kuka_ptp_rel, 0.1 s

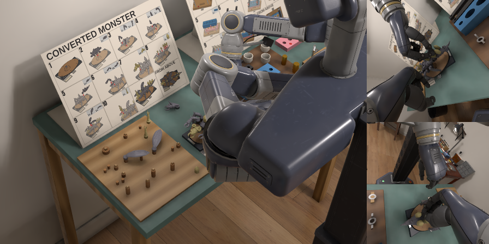R joints 42 64 -88 72 101 -92 -106, 430 -165 83, 3 2 -100, -70 71 0, 0, tips 15 44 123, 24 49 123, 5 48 121, -10 41 62, -21 40 56. L joints -40 76 -111 64 63 -107 119, 319 -119 72, -4 40 -92, -95 -29 -8, 14, tips 15 -27 125, 15 -67 126, 7 -44 74, -10 -40 66, -21 -39 60. Torso joints 648. Base. Camera -402 787 1345, 50 -46 -73, -66 -75 1

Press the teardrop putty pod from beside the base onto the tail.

R: PTP_REL {A1 -0.29, A2 -0.08, A3 0.04, A4 -0.39, A5 -0.04, A6 0.08, A7 -0.15}
L: PTP_REL {A1 0.02, A2 0.01, A3 0.00, A4 -0.03, A5 0.00, A6 0.03, A7 -0.06}
L: GRIP(13.6)
